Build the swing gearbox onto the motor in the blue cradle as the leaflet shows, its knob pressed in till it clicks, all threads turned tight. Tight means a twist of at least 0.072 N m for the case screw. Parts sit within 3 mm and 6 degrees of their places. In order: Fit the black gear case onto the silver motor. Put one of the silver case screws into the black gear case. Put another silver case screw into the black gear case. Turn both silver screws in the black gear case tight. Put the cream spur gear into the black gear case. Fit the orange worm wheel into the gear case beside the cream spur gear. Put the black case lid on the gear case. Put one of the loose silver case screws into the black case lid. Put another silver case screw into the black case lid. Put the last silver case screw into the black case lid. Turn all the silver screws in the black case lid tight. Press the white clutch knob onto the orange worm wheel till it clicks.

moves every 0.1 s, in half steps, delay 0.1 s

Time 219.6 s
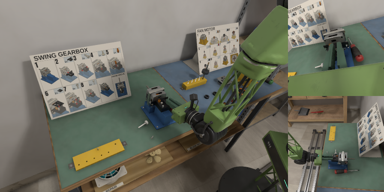C542 R536638400444517581583502556008e592513349

R500508500
R500506500501500502500
hold
hold
hold
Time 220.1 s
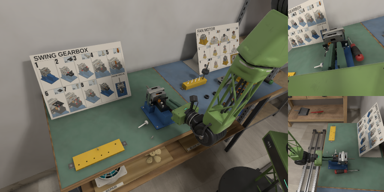C542 R537639400444516581583503556008e590515349

R499504498
R499510498500500500510
R500508500500500500506
hold
hold
R499496498
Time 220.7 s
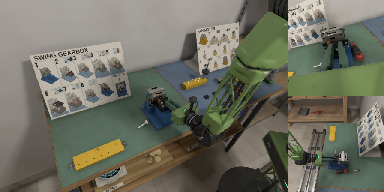C542 R537640400444516581583503556014e588516349

R498478497492508507500
R499462494484520516504
R496472486474538527500
R492494479468550536500
R490508476465556542500
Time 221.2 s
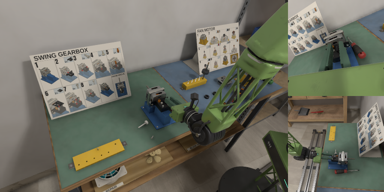C542 R536635399455520587589519541018e595511345

R494514478465558547500
R496518477468558547500
R498520478469558549500
R499522479473560551500
R498522480474562550500
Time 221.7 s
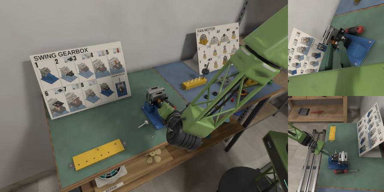C542 R534638392493538592576562480018e593512339

R497524479475564552500
R499524479478566553500
R497526479480566552500
R494526478481566551500
R495524475481568551500
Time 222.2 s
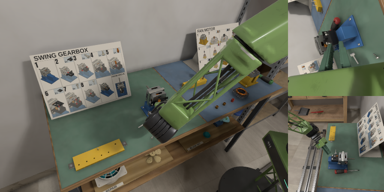C542 R534645386521561576512576436018e590514343

R493526476483572550500
R490524476485574549500
R489526474484574547500
R489526474484574547500
R487526475485576544500
